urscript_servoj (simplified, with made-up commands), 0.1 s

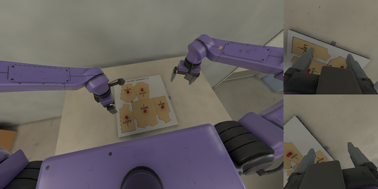R joints 151 70 30 126 76 95 -141, 400 -300 126, 0 0 -100, -39 -92 0, 94. L joints 134 35 50 133 92 70 -18, 345 107 99, 0 -1 -100, 98 20 0, 94. Torso joints 747. Base. Head -11 62. Camera 113 -12 584, 46 -9 -88, -19 -98 0
right: servoj([2.6388, 1.2176, 0.5184, 2.2062, 1.3188, 1.6554, -2.4527])
right: rq_move(1)
left: servoj([2.3474, 0.6107, 0.8759, 2.3168, 1.6127, 1.2245, -0.3220])
left: rq_move(0)
set_torso([0.747])
set_base([0.000, 0.000, 0.0000])
set_head([-0.1914, 1.0822])

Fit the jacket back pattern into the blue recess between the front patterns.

right: servoj([2.6386, 1.2165, 0.5183, 2.2063, 1.3183, 1.6558, -2.4521])
left: servoj([2.4678, 0.8152, 0.7088, 2.3258, 1.5658, 1.3135, -0.5673])
set_base([0.000, 0.000, 0.0003])
